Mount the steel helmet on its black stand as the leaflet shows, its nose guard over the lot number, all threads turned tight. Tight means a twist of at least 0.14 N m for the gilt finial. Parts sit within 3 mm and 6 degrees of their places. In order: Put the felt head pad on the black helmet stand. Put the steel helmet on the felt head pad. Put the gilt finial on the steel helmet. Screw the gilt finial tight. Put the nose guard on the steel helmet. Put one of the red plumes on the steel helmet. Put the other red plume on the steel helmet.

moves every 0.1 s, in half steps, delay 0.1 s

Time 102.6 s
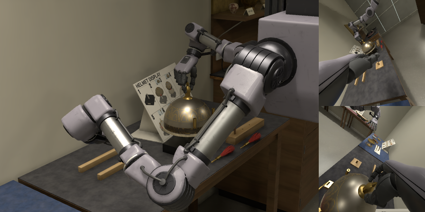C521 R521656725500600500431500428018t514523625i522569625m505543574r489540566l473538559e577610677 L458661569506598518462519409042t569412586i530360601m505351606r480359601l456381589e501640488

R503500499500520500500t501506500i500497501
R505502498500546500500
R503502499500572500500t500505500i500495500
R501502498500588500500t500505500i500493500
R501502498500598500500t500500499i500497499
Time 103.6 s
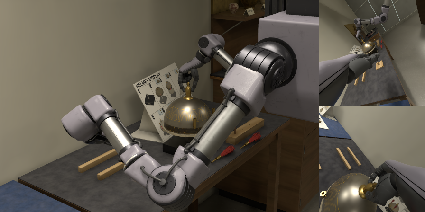C521 R522656724500600500404500529008t513530624i522563625m505544572r489540564l473538557e592641663 L458661569506598517462519409042t569412586i530360601m505351606r480359601l456381589e501640488

R499498502501550498500m500500497l500500498
R502500501503550499500m500500497r500500497l500500498
R500500500503550499500
R500500500501550498500m500500497r500501497l500501498
R500500500501550498500
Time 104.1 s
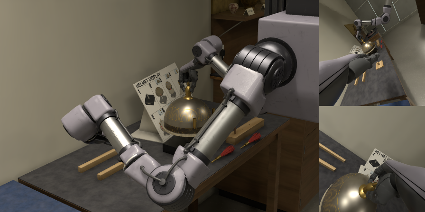C521 R522656725500600500429500570008t512531624i522563625m505544568r489540559l473538554e587645654 L458661569506598517462518409042t569412586i530360601m505351606r480359601l456381589e501640488

R500500500501550498500t508530488m500500497r500501498l500501498
R500500500501550498500t508528489i498473488m500500497r500501498
R500500500501548498500t509529488l500501499
R498500499501550498500t508526490i498475489m500501498r500501499l500501499
R498500499500550500500t508529488i498472487
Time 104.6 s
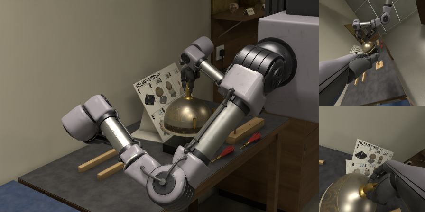C521 R522656725500600500469500595008t513531624i522563625m505544564r488542556l472539551e578644648 L458661569506598517462518409042t569412586i530360601m505351606r480359601l456381589e501640488

R500500500500550500500t508526490i498475489
R500500500501550498500t507520494i498481493
R500500500501552498500t507514496i499486495
R498500499500550500500t506517495i499483494
R500500500500548500500i499484494
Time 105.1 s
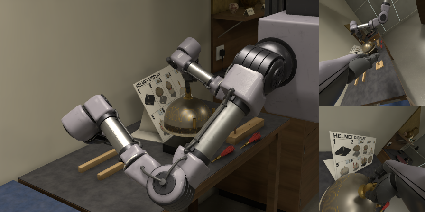C521 R522656725500600500517500599010t515530624i522563626m505545563r488543555l472540551e570639646 L458661569506598518462519409042t569412586i530360601m505351606r480359601l456381589e501640488

R501500498500548500500t503515495i499486495
R499500497500550500500t503515496
R498500499498550499500
R500500500498550499500
R500500500501550498500t503517495i498484495
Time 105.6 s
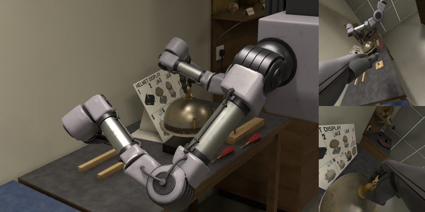C521 R522656724500600500560500580010t516530624i522564626m505545563r488543555l472540551e563629649 L458661569506598518462519409042t569412586i530360601m505351606r480359601l456381589e501640488

R500500500500550500500t503516495i499485495
R500500500500548500500t503515496
R499500502500544500500t504518495i498482494
R498500499500534500500t504515496i499485495
R501500498500518500500
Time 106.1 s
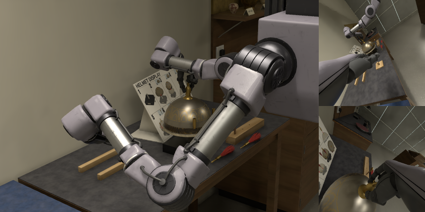C521 R522656724500600500589500545010t515530624i522564626m505545563r488543555l472540551e556612655 L458661569506598518462519409042t569412586i530360601m505351606r480359601l456381589e501640488

hold
hold
hold
R499500502500480500500t502508498i499492498
R499500502500458500500t500501500i500499500
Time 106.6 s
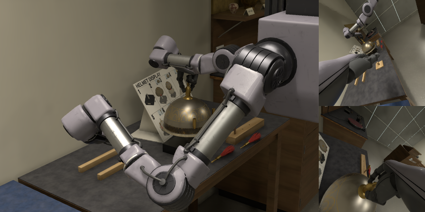C521 R522656724500600500593500538010t515530624i522564626m505545563r488543555l472540551e555608656 L458661569506598518462519409042t569412586i530360601m505351606r480359601l456381589e501640488

R501500498500434500500t499500500i500501500
R503500499500414500500t499500500
R503500499500402500500t499499500i500501500
R502500501500394500500i500501500
R501500503500392500500t500495500i500504500
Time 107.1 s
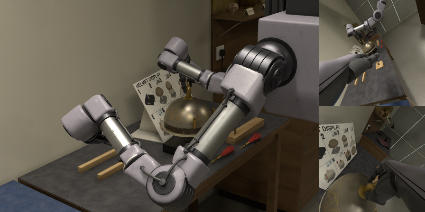C521 R522656724500600499550501587012t516528625i522566626m505545563r488543555l472540551e565632648 L458661569506598518462519409042t569412586i530360601m505351606r480359601l456381589e501640488

R501500503502392501500t500495499m500499505r500498504l500498504
R501500503502390501500m500498507r500499505l500499504
R501500503499390502500t500499500m500498507r500500506l500499505
R498498504499390502500m500500506r500499506l500499505
R498498504499388502500m500500504
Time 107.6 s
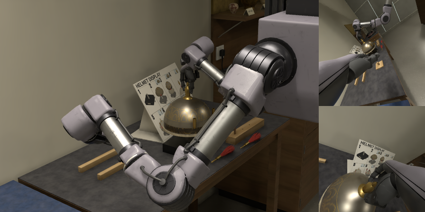C521 R522656725501600500451501587019t515523624i522570626m505543569r488542561l473539555e581645650 L458661569506598518462519409042t569412586i530360601m505351606r480359601l456381589e501640488

R499500502499394502500m500500503r500499503
R499498502496398503500l500500501
R497496501496430503500
R500498500498470504500r500500501
hold
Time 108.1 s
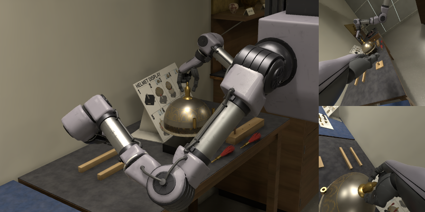C521 R522656725501600501401501514018t515523624i522570626m505543574r489540565l473538559e591639665 L458661569506598518462519409042t569412586i530360601m505351606r480359601l456381589e501640488

hold
hold
R499500502
hold
R500500500500502500500t500502500i500496500
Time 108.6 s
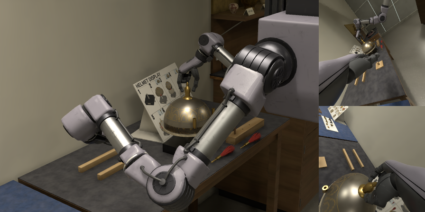C521 R522656725500600500401500512018t515523624i522570626m505543574r489540566l473538559e592639666 L458661569506598518462519409042t569412586i530360601m505351606r480359601l456381589e501640488

R500500500500510500500t500505500i500493500
R500500500500518500500t500505500i500493500
R500500500500532500500t500505500i500498499
R501500498500546500500t500501500i500496499
R501500498500550500500t502513496i499484494m500500498r500500498l500500499
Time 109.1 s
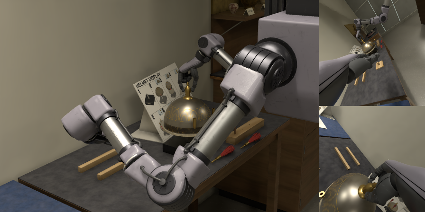C521 R522656725500600500405500530011t515528625i522565626m505543574r489540566l473538559e592641664 L458661569506598518462519409042t569412586i530360601m505351606r480359601l456381589e501640488

R500502500500550500500t502522492i498475490m500500497r500500497l500500497
R500500500501550498500t504529489i498471487m500500497r500500497
R500500500501550498500t505530488i498471486m500500497r500500497l500500498
R500500500500550500500m500500497r500500497l500500498
R500500500501550498500t506527490i498476489m500500497r500500497l500500498
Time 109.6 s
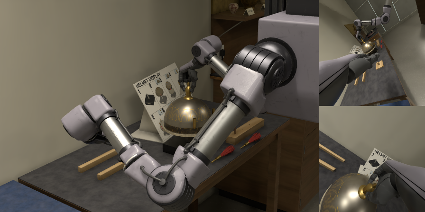C521 R522656725499600500430500571009t513528624i522561625m505544570r489540562l473538556e587645655 L458661569506598517462518409042t569412586i530360601m505351606r480359601l456381589e501640488

R500500500501550498500t506528490i498475489m500500497r500500497l500500498
R501500498501550498500t507529489i498474488m500500497r500501497l500501498
R501500498501550498500t508530488i498472486m500500497r500501497l500501498
R501500498501550498500t508530488m500500497l500501498
R498500499501548498500m500500497r500501498l500501498
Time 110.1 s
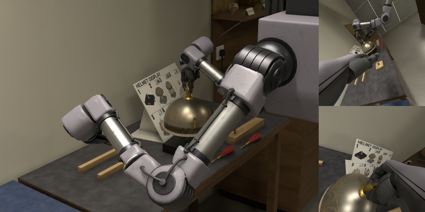C521 R522656725500600500470500596009t512529624i522561625m505544566r488541557l473539553e579645648 L458661569506598518462519409042t569412586i530360601m505351606r480359601l456381589e501640488

R498500499501550498500
R501500498500550500500
R500500500500550500500
R500500500498550499500
R500500500499550497500
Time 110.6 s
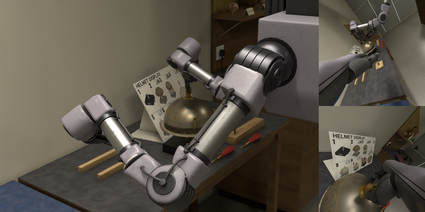C521 R522656725500600500518500598008t512529624i522561625m505544563r488542556l472540551e571640646 L458661569506598518462519409042t569412586i530360601m505351606r480359601l456381589e501640488

R500500500501548498500
R499500497500550500500
R499500497500550500500t509530488m500501499r500501500l500501500
R500500500500550500500
R500500500500550500500
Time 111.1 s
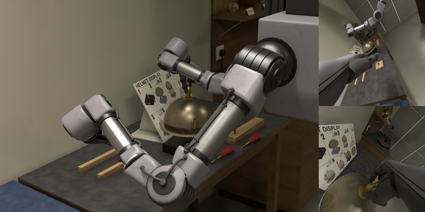C521 R522656724500600500561500579009t513529624i522561625m505545563r488543556l472540551e564630648 L458661569506598518462519409042t569412586i530360601m505351606r480359601l456381589e501640488

R500500500498550499500
R498500499498550499500
R498500499500548500500
R499500497500536500500
R501500498500522500500
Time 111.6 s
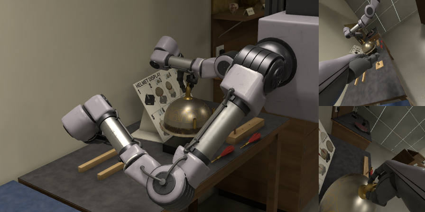C521 R522656724500600500590499544009t513529624i522561625m505545562r488543556l472541551e557613655 L458661569506598518462519409042t569412586i530360601m505351606r480359601l456381589e501640488

hold
hold
R500500500499498502500t509528489i498473487
R500500500499482502500t505514496i499486495
R498500499500460500500t499500500i500500501
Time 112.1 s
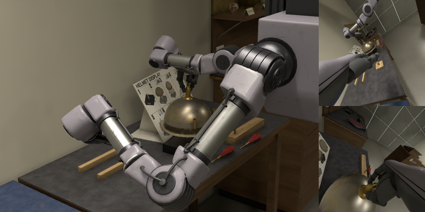C521 R522656724500600500592500540009t513529624i522561625m505545562r488543556l472541551e556608656 L458661569506598518462519409042t569412586i530360601m505351606r480359601l456381589e501640488

R498500499500434500500t499500500i500501500
R500500500500414500500t498500499
R504500500500402500500t500499500i500500499
R504500502500394500500t500498500i500500499
R501500503502390501500t500495500i500504500m500500501r500499501l500500501
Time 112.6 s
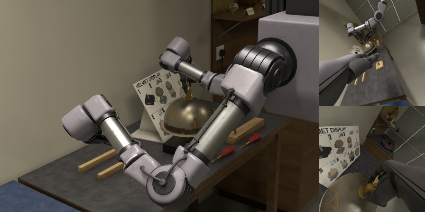C521 R522656724500600499541501591013t513527624i522564626m505545562r488543556l472541551e565632648 L458661569506598518462519409042t569412586i530360601m505351606r480359601l456381589e501640488

R501500503502390501500t501495500i501506500m500499506r500498505l500499504
R501500503502392501500t501497500m500499508r500497506l501497506
R499500502500390500500t501500500i500502500m500499507r500498506l501498506
R499500502499388502500t501501500m500500506r500499505
R499498502499388502500r500500504l500500502
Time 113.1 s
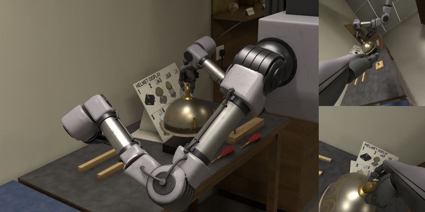C521 R522656725501600500442500582019t514522624i523570625m505543571r489540563l473538558e581645650 L458661569506598518462519409042t569412586i530360601m505351606r480359601l456381589e501640488

R499498502499388502500
R498500504497392501500m500500501
R499500502495392502500
R499498502495390502500
R499496502496400503500
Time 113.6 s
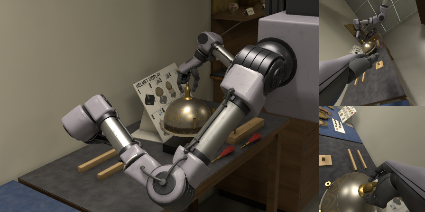C521 R522656725501600501401501490019t515523624i523570625m505544574r489540566l473538559e591637667 L458661569506598518462519409042t569412586i530360601m505351606r480359601l456381589e501640488

R497498501497416501500
R500500500500424500500
R498498499500446500500
R499498497500472500500
R501498498
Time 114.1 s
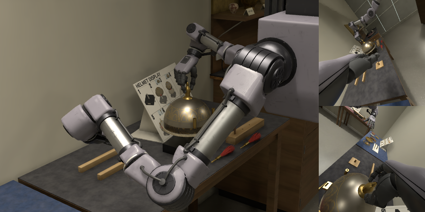C521 R521656725500600500429500430019t515523624i522570625m505544574r489540566l473538559e578613676 L458661569506598518462519409042t569412586i530360601m505351606r480359601l456381589e501640488

R502500501500498500500
R500500500
hold
hold
R500502500500508500500
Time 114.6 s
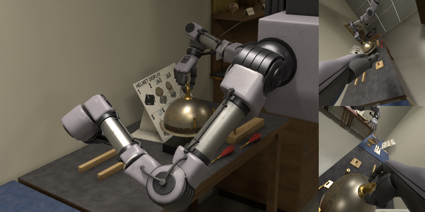C521 R521656725499600500431500428019t515523624i522570625m505544574r489540566l473538559e577611677 L458661569506598518462519409042t569412586i530360601m505351606r480359601l456381589e501640488

R502500501500518500500t500503500i499496500
R502500501500532500500t500504500
R502500501500544500500i499495500
R500502500500550500500t500503500i499495500
R500502500500550500500t500503500i500500499
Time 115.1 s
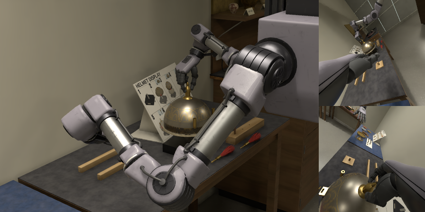C521 R522656725500600501414500450013t515527624i522565626m505544574r489540566l473538559e583621675 L458661569506598518462519409042t569412586i530360601m505351606r480359601l456381589e501640488

R500500500499550502500t500499500i500499499
R502500501499550502500t502510497i499488496m500500499r500500499l500500499
R502500501500550500500t503521493i498476491m500500497r500500497l500500497
R500500500500548500500t504529489i498471487
R500500500500550500500t504522493i498480492m500500497r500500497l500500498
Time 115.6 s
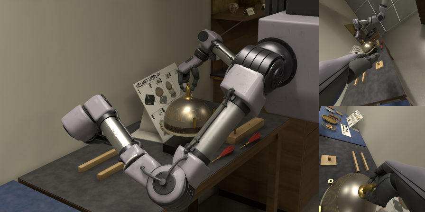C521 R522656725500600500400500495009t513528623i522561624m505544572r489540564l473538557e591634670 L458661569506598518462519409042t569412586i530360601m505351606r480359601l456381589e501640488

R500500500500550500500t506520494i499482493m500500497r500500497l500500498
R502500501502550501500t507522493i498481493m500500497l500500498
R502500501503548499500t508525492i498478491m500500497r500500497l500500498
R502500501501538498500t509528490i498476489m500500497l500501498
R500500500500482500500m500500497r500501497l500501498
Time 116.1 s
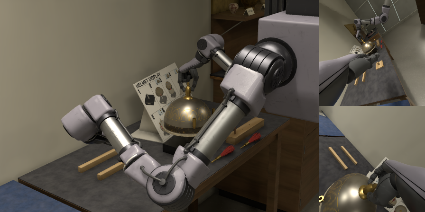C521 R522656725500600500408500539009t510529623i522560625m505545568r489540559l473538554e591642662 L458661569506598517462518409042t569412586i530360601m505351606r480359601l456381589e501640488

R501500503t511528490m500500497l500501498
Ri498476488m500500497
Rm500500497r500501499l500501499
hold
R500500500500504500500t510529488i498474487r500501499
